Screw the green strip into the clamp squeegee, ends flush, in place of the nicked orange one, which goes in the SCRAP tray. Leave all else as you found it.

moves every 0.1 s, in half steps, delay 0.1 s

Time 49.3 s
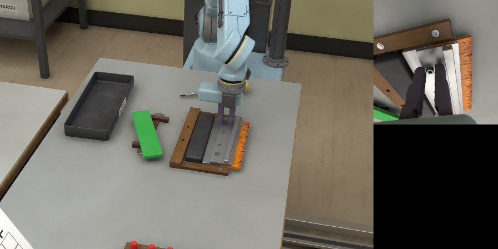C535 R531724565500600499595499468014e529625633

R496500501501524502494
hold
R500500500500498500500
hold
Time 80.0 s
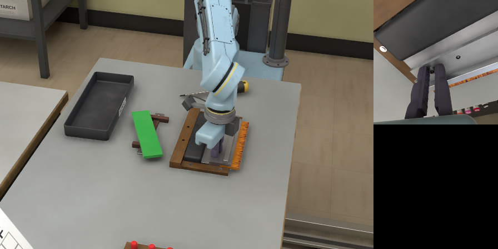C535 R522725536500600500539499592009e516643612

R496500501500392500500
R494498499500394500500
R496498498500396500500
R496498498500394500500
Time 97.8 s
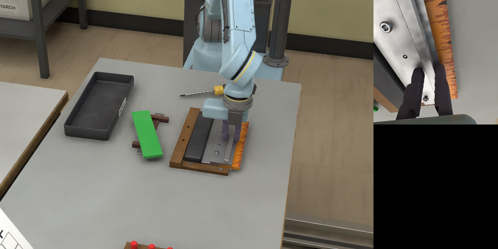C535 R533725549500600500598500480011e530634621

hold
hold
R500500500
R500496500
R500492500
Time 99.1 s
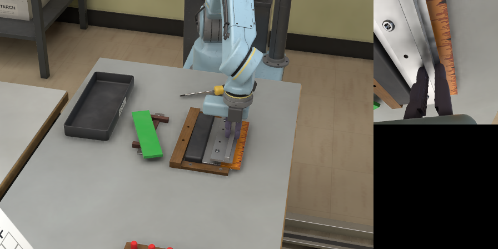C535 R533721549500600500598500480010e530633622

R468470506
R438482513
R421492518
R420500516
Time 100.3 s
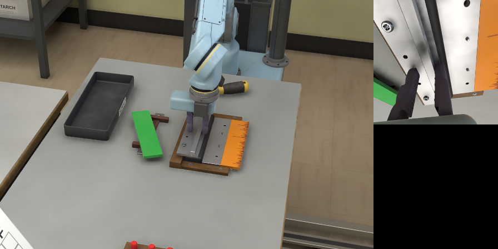C535 R514722553500600500598500480024e521631624

hold
R504496499
R508492497
R512478496501500502500
R521470495500500503519
R553480491500500507500
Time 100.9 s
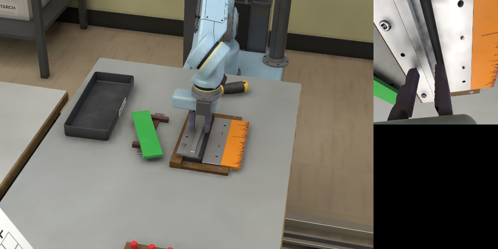C535 R516720552500600500598500480024e522631625

R584500483503500510500
R598514478504500512500
R587524481503500510500
R556536489500500507500
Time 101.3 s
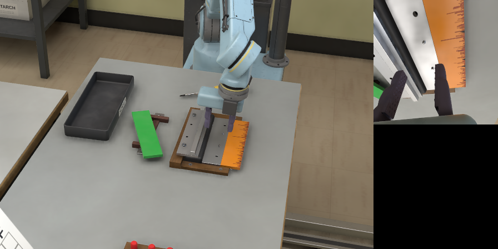C535 R533719549492600502598508480043e534634621

R524546495
R504534499
R503518500
R507506500500500500500
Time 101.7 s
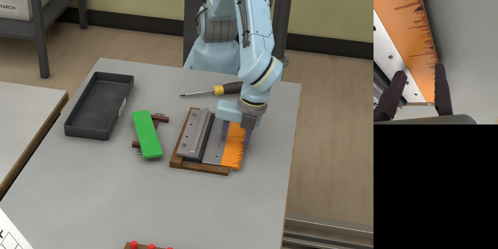C535 R539727548490599502597510480043e536636618

R510502497
R513500498
R513500498
R512500496
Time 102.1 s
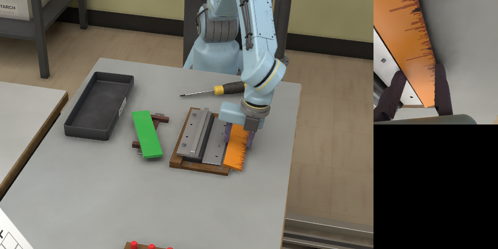C535 R541727547490599502597510480043e538637618

R512500496500500497500
R512500499498500494500
R510500497497500492508
R506500498
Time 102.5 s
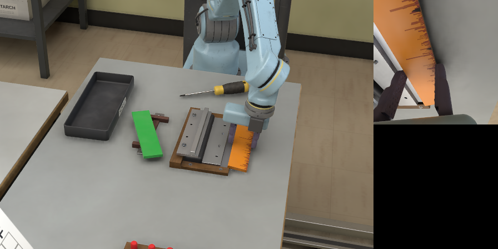C535 R544727547492600501598508480043e538637618

R502502499500500497500
hold
R500500500501500502500
R504502499501500509500
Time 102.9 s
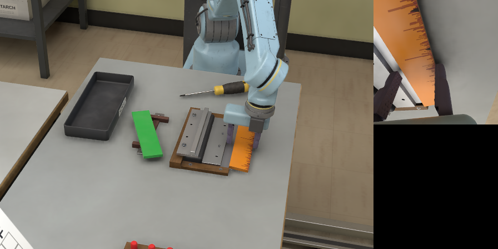C535 R544727547495600501598505480051e537637617

R510506497502500513500
R509506499503500510500
hold
hold
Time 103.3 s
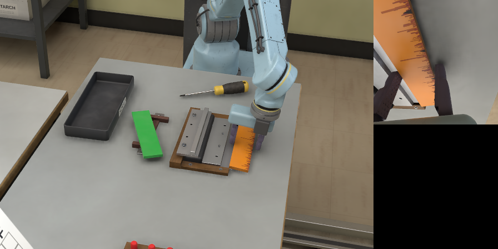C535 R546728546487599503597513480051e541639616

hold
R497502500
R496506501499500498488
hold
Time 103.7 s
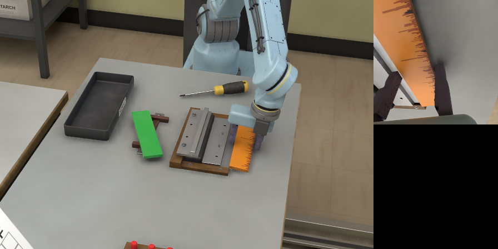C535 R545729546487599503597513480051e541639616

R498500501
hold
hold
R500500500500500500493
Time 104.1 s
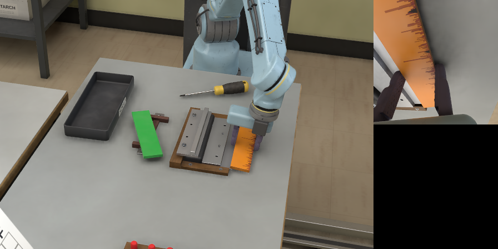C535 R545729546488599502597512480045e541638616

R500500500500500500504
hold
hold
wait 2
R502484499
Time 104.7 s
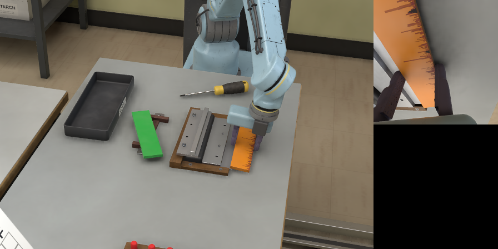C535 R545729546488599502597512480045e541638616

R503462500499500496500
R501432502499500488500
R494414502497500482500
R465426516497500485500
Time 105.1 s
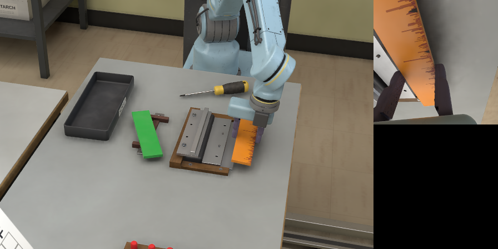C535 R545721546492600502598508480045e539636619

R431452531497500490500
R410480539
R400494543
R399500544
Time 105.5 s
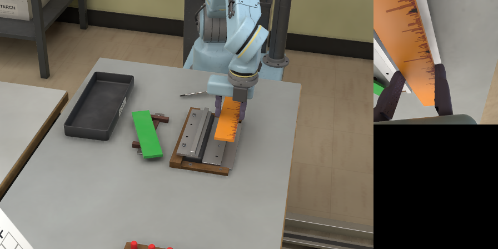C535 R532710552500600500598500480045e530628628

R399500544500498500500
R397500543
R399500544
R399502544
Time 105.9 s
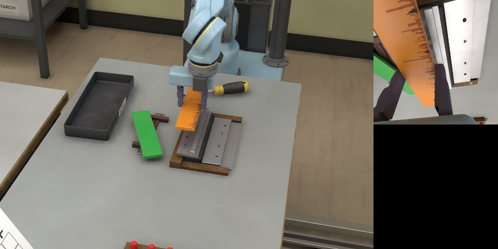C535 R510710561501600499598499480045e521624635

R400500543
R399500542
R400500543501498502500
R399500544
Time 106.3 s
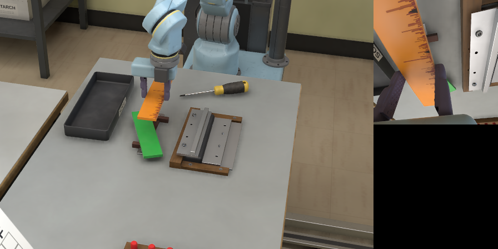C535 R485710572500600499598499481045e511622641

R400500543
R397502543
R404506541
R432518530500500500500
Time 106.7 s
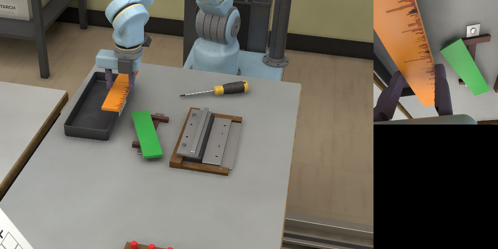C535 R466710580500600500598500481045e505623643

R465526516
R486520505
hold
hold
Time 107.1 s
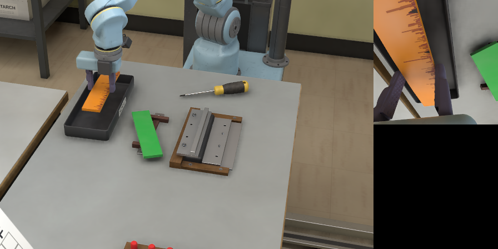C535 R456714585500600500598500481045e500625642

hold
R500514500
R502530499
R502540499
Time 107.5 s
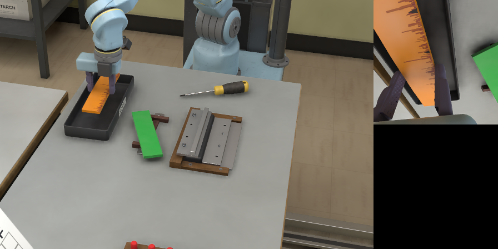C535 R456716585500600500598500481045e500625642

R502542499
R500538500
R500532500
R500522500
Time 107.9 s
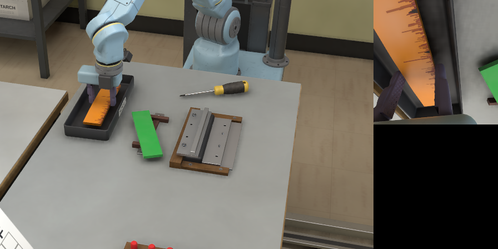C535 R456725585500600500598500481045e497627639

R500512500500500500510
R500504500500498500508
R500502500
R500500500500500500500
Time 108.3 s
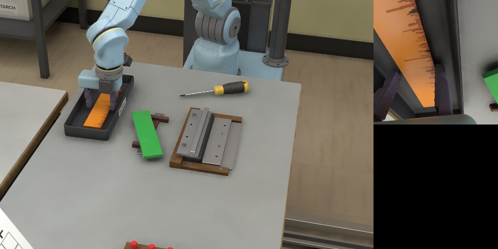C535 R456727585500600500598500482053e496628638

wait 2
R503498500
R504492499
R503474500
R503456498
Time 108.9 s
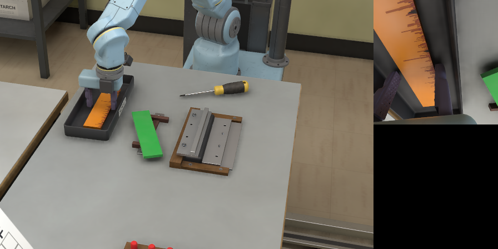C535 R456727585500600500598500482053e497628638

R512442489500496500500
R525440477500490500506
R549462455500482500500
R569486435500474500500
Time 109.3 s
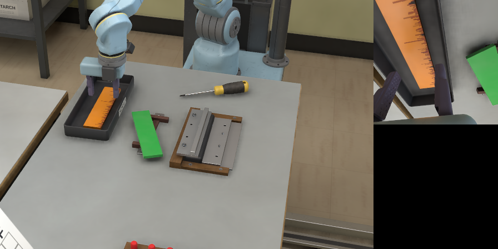C535 R459716582500600500599500485053e501625641

R577500426500472500500
R577502429500472500500
R580502427500470500500
R575506433500472500500
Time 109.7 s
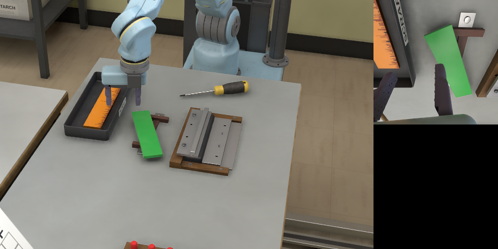C535 R475714567500600500600500506059e505627635

R552518452499480498500
R525530477
R507520492500498500500
hold
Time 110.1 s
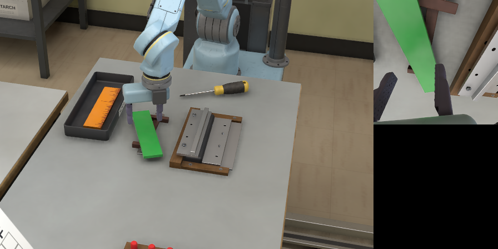C535 R486717557501600500598499520059e508631628

R500500500
hold
R498504501
R498514501499500498500
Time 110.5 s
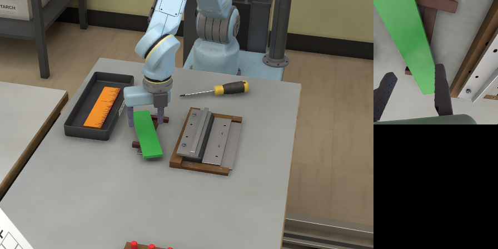C535 R487718556500600500598500521059e508631627

R498528501
R500532500
R499528498
R494518499
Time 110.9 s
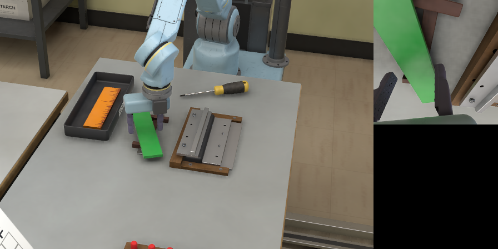C535 R487724556501600499598499521059e507633626

R492510499
R494504499
hold
R500500500500500500481
hold
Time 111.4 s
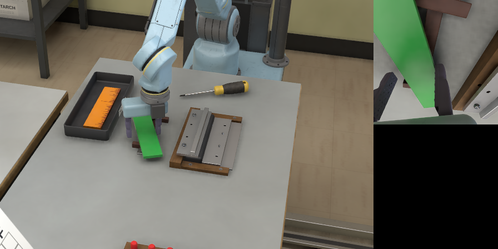C535 R486726556501600499598499521059e506634625

hold
hold
hold
hold
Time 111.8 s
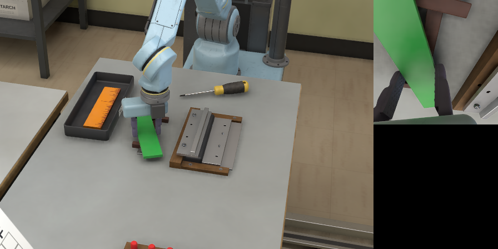C535 R486726556501600499598499521045e506634625

R500500500500500500493
R500500500500500500504
hold
hold
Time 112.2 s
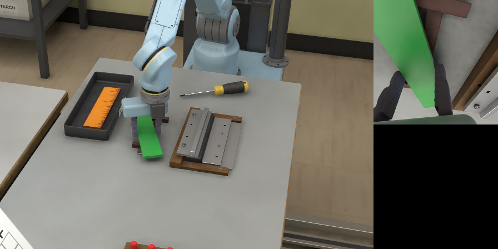C535 R486726556501600499598499521045e506634625

hold
hold
R500478500
R501456502
R509434499498502501500
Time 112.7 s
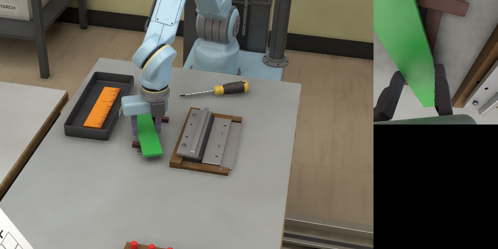C535 R486721556501600499598499521045e506632626

R524428495501506502500
R555446490502512503500
R584474486501518504500
R599492482499520506500
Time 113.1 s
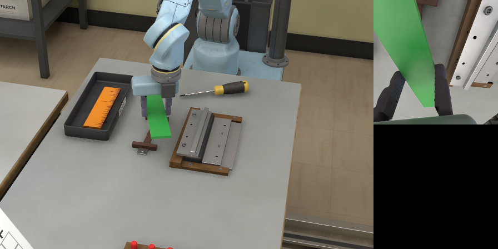C535 R497710554499600500599501512045e514629629

R604498483500522507500
R604502483502522506500
R601500483501522504500
R600500484499520506500
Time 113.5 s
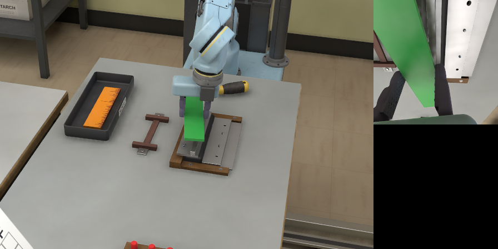C535 R517710551495600501600505498045e523629627

R601502483500520507500
R590514484500520507500
R575526487501516509500
R544546493501510512500
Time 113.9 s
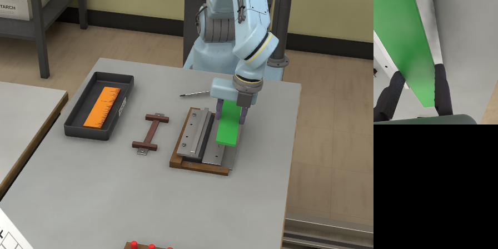C535 R537712548489599502598511482045e534631624

R515556497501504512500
R500554500503500510500
R498544501501500509500
R500526500
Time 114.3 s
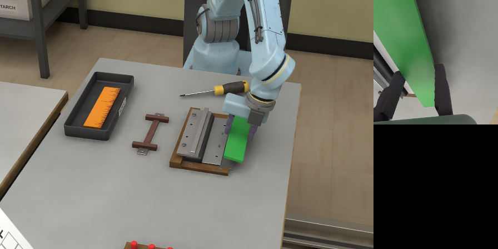C535 R541724547480598504596520480045e542637618

R498508501500500503500
hold
hold
R499506498
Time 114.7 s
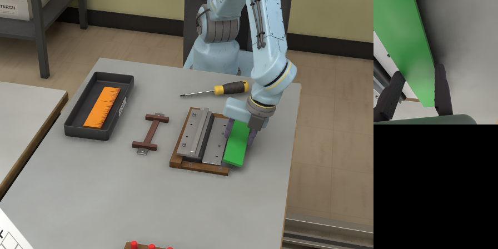C535 R541726547479598504596521480045e542637618

R497512500
R497514500
R498512501502500499510
R498506501502500499504
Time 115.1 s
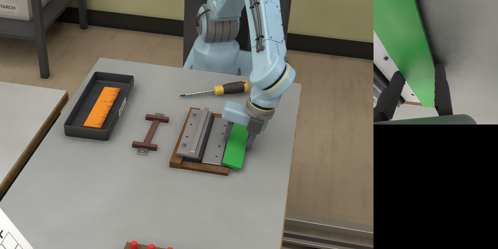C535 R540728547479598504596521480045e542638617

R498502501
hold
hold
R500498500
R500494500
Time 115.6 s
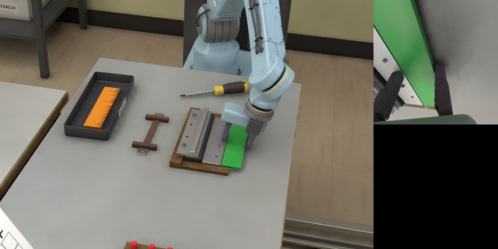C535 R540729548480598504596521480049e542639617

R499494498
R497496500
R494498499
R493498500
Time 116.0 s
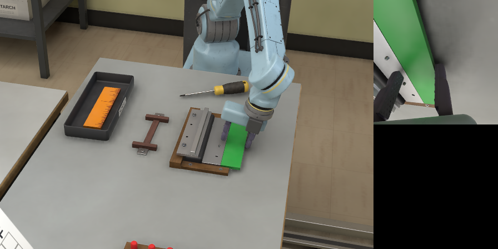C535 R540728547480598504596521480049e542638617

hold
hold
hold
R499500498
hold
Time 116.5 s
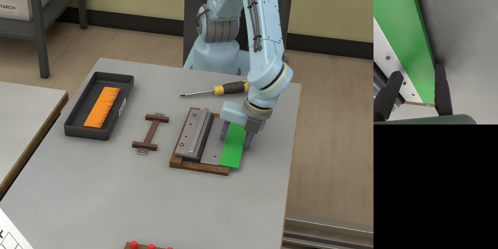C535 R539727547480598504596520480049e541638617

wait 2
R503500498
R508496497
R509484499
R503466500
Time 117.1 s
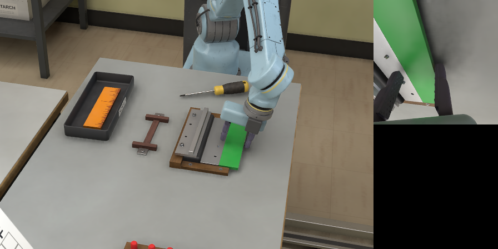C535 R540727547480598504596521480049e542638617

R491450501499500498500
R476446505499500496478
R449468512499502488500
R426492517496502481500
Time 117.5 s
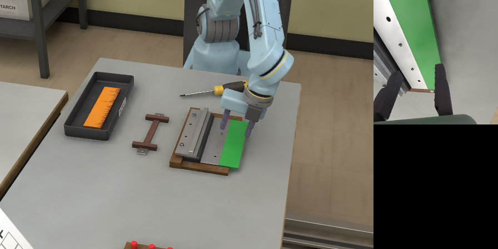C535 R538718547481598504596519480049e540635620

R413504519495502479500
R418504520496502481500
R436502514497502485500
R459502508497502490500
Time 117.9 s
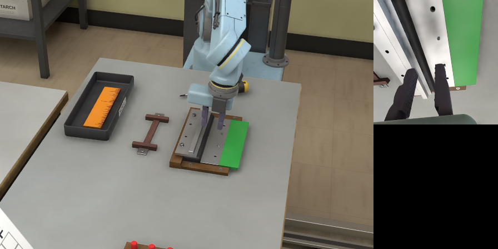C535 R520717551496600501597505478027e527631625

R481500504
hold
hold
hold
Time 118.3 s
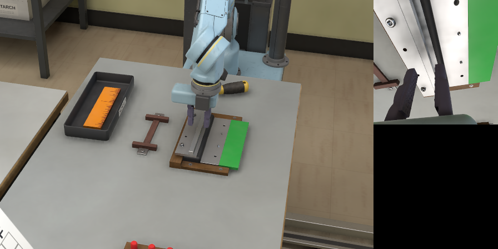C535 R515717552500600500597500477027e523630626

R497512500
R496524501
R491526501
R492518503
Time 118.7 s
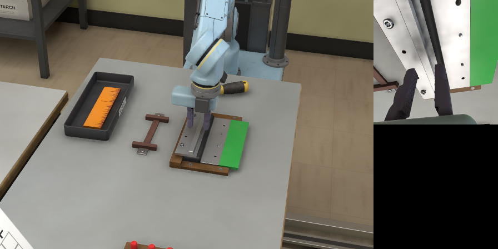C535 R514720552500600500597500477027e522631625

R494508502
hold
hold
R500500500500500500473
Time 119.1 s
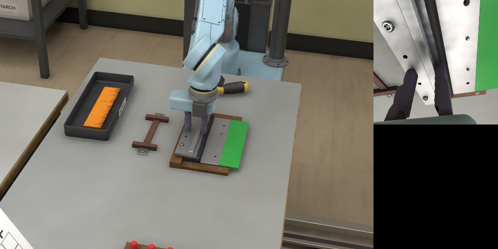C535 R513722553500600500597500477027e522631624

hold
hold
hold
hold
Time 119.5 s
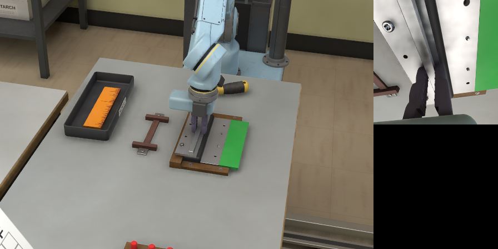C535 R513722553500600500597500477011e522631624

hold
hold
hold
R500486500
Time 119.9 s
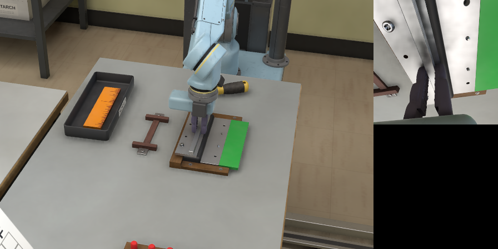C535 R513722553500600500597500477010e522631624

R504474499
R521472495500498500500
R545480490
R564490486
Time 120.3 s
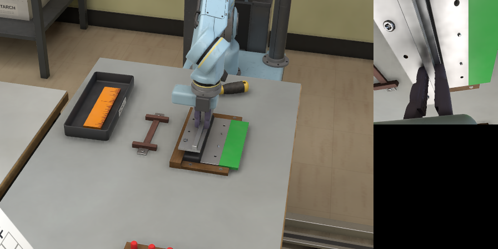C535 R518717552500600500598500478010e524630625

R568496485
R561508485
R551514488
R530520493
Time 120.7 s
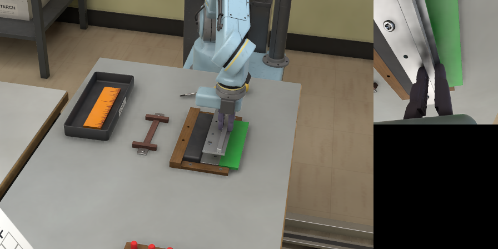C535 R530718549500600500598500478010e529631624

R509522499
R500516500
hold
hold
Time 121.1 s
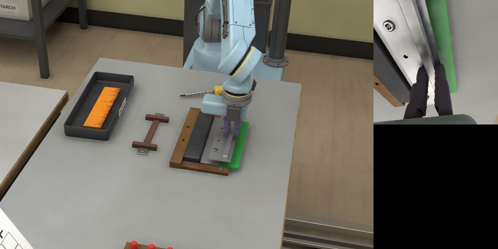C535 R532722548500600500598500478010e530633622

hold
R500504503
R500508503500502500500
R498510501
R500510500
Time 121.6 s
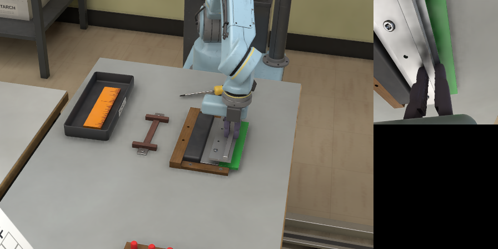C535 R532722549500600500597500477010e530633621

R500510500
R500510500500500500514
hold
hold
